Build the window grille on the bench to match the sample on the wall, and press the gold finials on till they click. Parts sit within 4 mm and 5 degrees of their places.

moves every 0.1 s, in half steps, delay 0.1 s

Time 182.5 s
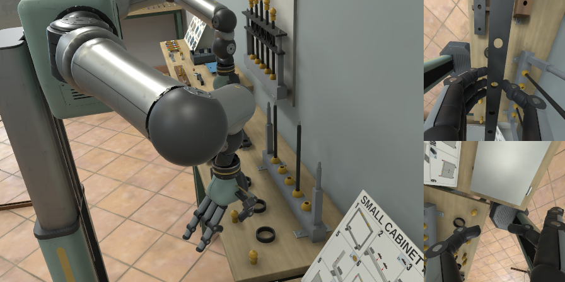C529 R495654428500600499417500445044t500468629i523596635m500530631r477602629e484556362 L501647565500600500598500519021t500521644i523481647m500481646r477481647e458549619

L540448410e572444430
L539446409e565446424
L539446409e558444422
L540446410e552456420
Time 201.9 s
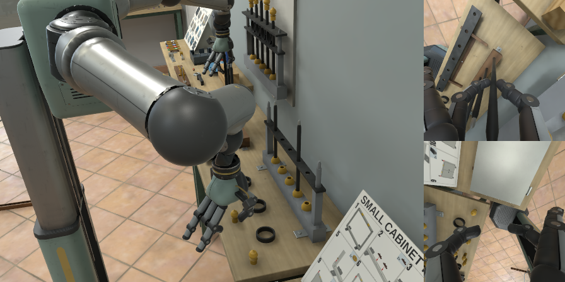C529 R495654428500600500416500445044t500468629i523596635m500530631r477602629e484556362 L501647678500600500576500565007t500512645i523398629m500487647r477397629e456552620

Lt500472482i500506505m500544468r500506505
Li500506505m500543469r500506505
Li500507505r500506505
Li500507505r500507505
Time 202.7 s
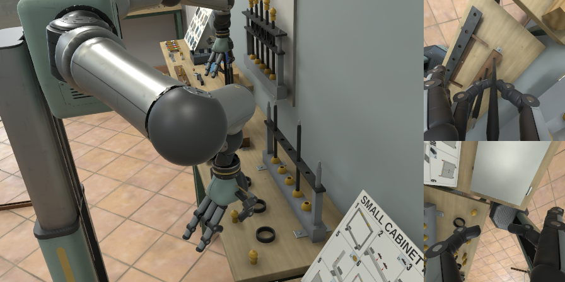C529 R495654428500600500417500445044t500468629i523596635m500530631r477602629e484556362 L501647678500600500576500565003t500511644i523413640m500489646r477411640e456552620

L498498499i500507503
L498486499r500502501
L497472497i500504502r500501500
L497450497
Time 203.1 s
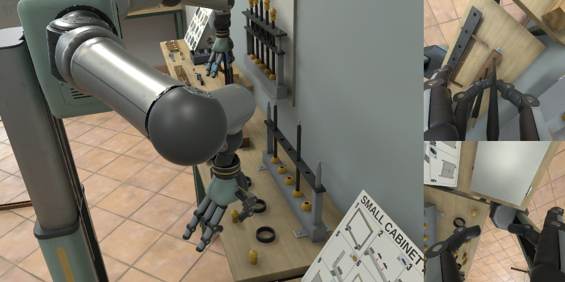C529 R495654428500600499416500445044t500468629i523596635m500530631r477602629e484556362 L501646678499600500576501565003t500511644i523421644m500489646r477412641e456552620

L497430495r500502501
L497408495r500504502
L494394492
L489392480500494500500
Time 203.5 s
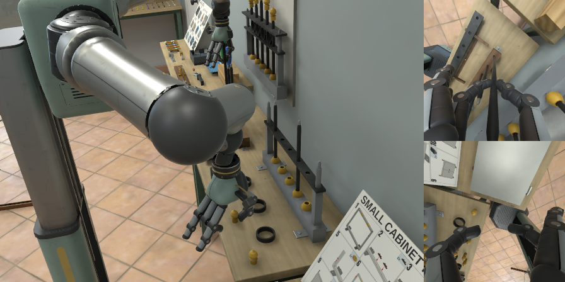C529 R495654429500600499416500445044t500468629i523596635m500530631r477602629e484556361 L501632679500600500576500565003t500511644i523423645m500490646r477415642e454543622

L482398463500490500500r500503502
L475408444500486500500
L472422428500482500500
L484442411500478500500r500500499
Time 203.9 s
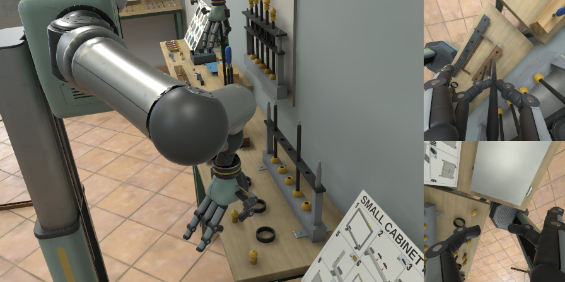C529 R496654428500600500417500445044t500468629i523596635m500530631r477602629e484556361 L499611672500600500571499570003t500511644i523423646m500490646r477419644e441530626

L497462401499478502500
L512478393497478501500
L522490389497478501500r500503501e498480493
L523494392497478501500e509486492
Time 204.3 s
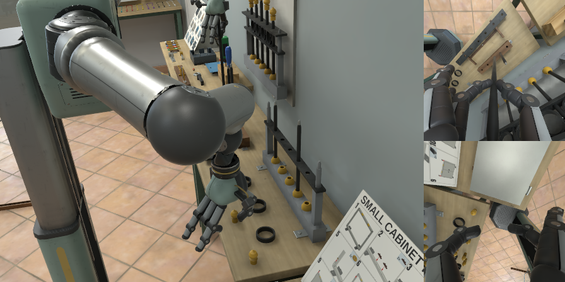C529 R495654428500600499416500445044t500468629i523596635m500530631r477602629e484556362 L498602652500600501559499581003t500511644i523423646m500490646r477419644e429522628

L522492394498478499500e515490492
L520494393498478499500e522488490
L519494391498478499500
L520494393498478499500
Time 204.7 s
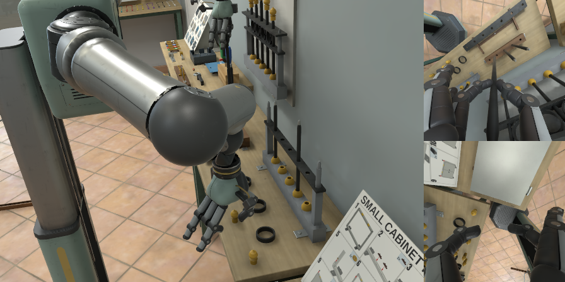C529 R496654428500600499417500445044t500468629i523596635m500530631r477602629e484556361 L504601628500600501544499590003t500511644i523423646m500490646r477422645e431519626

L523494392498478499500
L523494392498478499500e548482475
L522494394498478499500e551478470
L520494395498478499500e552470462
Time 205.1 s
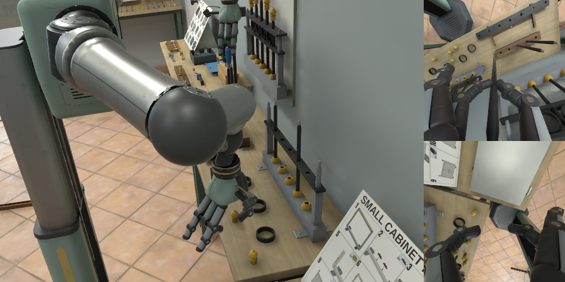C529 R495654428500600499416500445044t500468629i523596635m500530631r477602629e484556362 L509601605500600501528499596003t500511644i523423646m500490646r477422645e439516623

L520492393498478499500e553466456
L520492393498478499500e556474455
L521492391498478499500e560484454
L520494393498478499500e562490450
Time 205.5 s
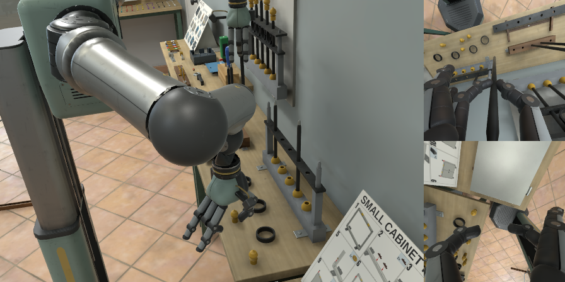C529 R495654428500600500417500445044t500468629i523596635m500530631r477602629e484556362 L514600582500600501512499599003t500511644i523423646m500490646r477422645e450510614

L520494395498478499500e561492446
L519494397498478499500e558492441
L520494395498478499500e558490434
L523494398498480499500e553480424
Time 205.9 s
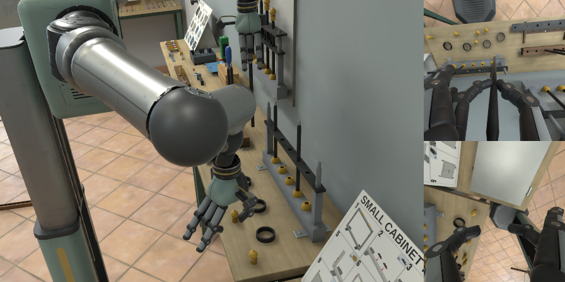C529 R496654428500600500417500445044t500468629i523596635m500530631r477602629e484556362 L520599559500600500495500600003t500511644i523423646m500490646r477422645e463508603

L527494406500484500500e548482421
L536496419500488500500e546496424
L543498429498494499500e545506430
L547498441499498497500e539508435
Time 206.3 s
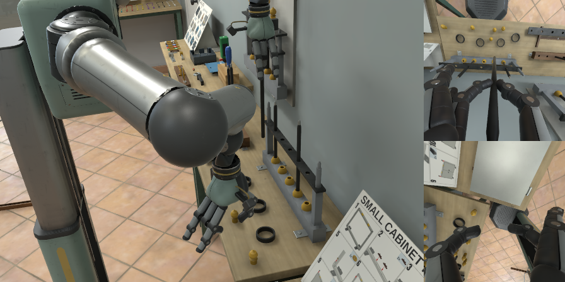C529 R495654428500600500417500445044t500468629i523596635m500530631r477602629e484556362 L527599538499600501482499598003t500511644i523423646m500490646r477422645e474505586

L545498449e535510435
L535498463e525508447
L522496475
L507496490
